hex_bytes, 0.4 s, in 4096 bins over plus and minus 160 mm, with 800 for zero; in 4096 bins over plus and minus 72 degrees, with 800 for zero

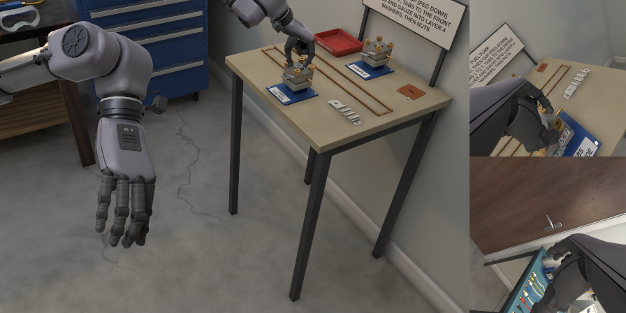R -159 505 437, -36 87 -35, 56 -10 -82, 96, tips 15 -12 123, 26 105 124, 5 106 125, -16 106 122, -40 102 103. L 210 672 1193, 0 100 0, -99 0 -15, 15, tips 15 -25 124, 22 -67 125, 5 -43 74, -11 -40 66, -27 -38 59. Base. Camera 797, 2 66 75, 100 -3 0

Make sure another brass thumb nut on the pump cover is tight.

80080080080080080000080080080080080080080080080080080080080080080080B8018178018027D4D82800800800800800800800800800800800800800800800800800800
